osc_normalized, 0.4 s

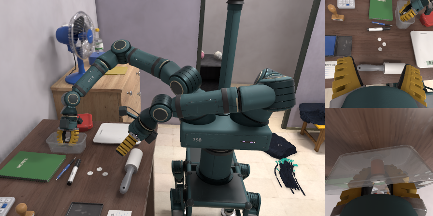R 207 -683 33, 53 -1 -85, 1 100 0, 13. L 380 -382 177, -11 -63 -77, -99 17 0, 80. Camera 1094 -214 691, -88 -5 -46, -6 100 1

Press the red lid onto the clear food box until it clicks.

[0.000, 0.000, 0.000, 0.000, 0.000, 0.000, 0.09, 0.000, 0.000, 0.000, 0.000, 0.000, 0.000, -0.84]
